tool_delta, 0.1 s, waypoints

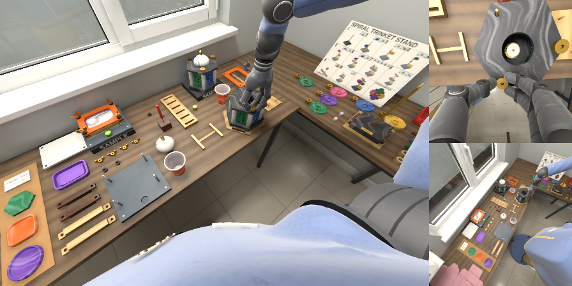R 159 492 519, -1 100 0, 87 1 50, 14, tips 0 -19 176, 15 17 178, -15 19 178. Base. Camera 649, 0 83 56, 100 0 0

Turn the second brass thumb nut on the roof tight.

R500500500500499547486t500508496i500492497m500492497 B500500500
